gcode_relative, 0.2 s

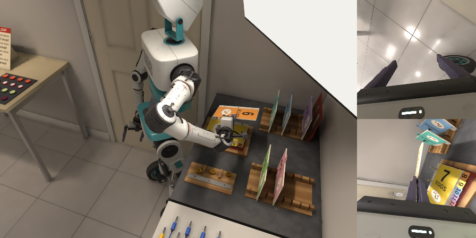R 255 -312 1012, 64 72 -27, -6 -30 -95, 4. L -181 326 393, -34 0 -94, 94 3 -34, 128. Base. Camera -299 -1128 1860, 24 71 -67, 94 -33 -2

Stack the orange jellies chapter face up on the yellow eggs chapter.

T1 G91 G1 X-18.9 Y16.6 Z-31.0 A5.1 B3.9 C-0.7 S0.0
